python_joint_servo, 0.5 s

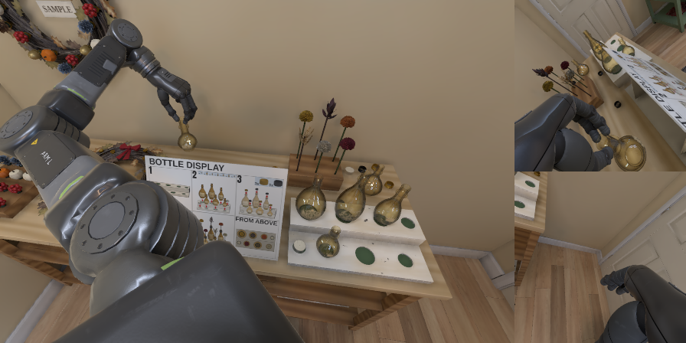R joints -54 65 67 127 83 -70 3, 300 -438 1085, 0 0 -100, 98 20 0, 96, tips 15 -12 123, 21 106 124, 4 106 125, -13 107 122, -28 104 102. L joints 106 109 -85 73 116 -102 -77, 196 649 1136, 0 0 -100, -67 75 0, 13, tips 16 -33 123, 24 -62 125, 5 -61 125, -10 -43 56, -22 -42 51. Torso joints 388. Base. Head 53 46. Camera 37 65 1481, 42 55 -72, 79 -61 0
right.servo_j([-0.935, 1.140, 1.173, 2.220, 1.443, -1.230, 0.057])
right.gripper.move(0.096)
right.move_thumb(0.015, -0.012, 0.123)
right.move_index(0.021, 0.106, 0.124)
right.move_middle(0.004, 0.106, 0.125)
right.move_ring(-0.013, 0.107, 0.122)
right.move_little(-0.028, 0.104, 0.102)
left.servo_j([1.852, 1.906, -1.488, 1.269, 2.030, -1.773, -1.343])
left.gripper.move(0.013)
left.move_thumb(0.016, -0.033, 0.123)
left.move_index(0.024, -0.062, 0.125)
left.move_middle(0.005, -0.061, 0.125)
left.move_ring(-0.010, -0.043, 0.056)
left.move_little(-0.022, -0.042, 0.051)
torso.move(0.388)
base.move(0.000, 0.000, 0.000)
head.move(0.919, 0.797)

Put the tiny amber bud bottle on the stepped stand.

right.servo_j([-0.934, 1.139, 1.174, 2.220, 1.443, -1.231, 0.056])
left.servo_j([1.857, 1.832, -1.369, 1.556, 2.083, -1.746, -1.001])
left.gripper.move(0.000)
left.move_thumb(0.018, -0.058, 0.113)
left.move_index(0.022, -0.049, 0.120)
left.move_middle(0.005, -0.050, 0.120)
left.move_little(-0.021, -0.041, 0.052)
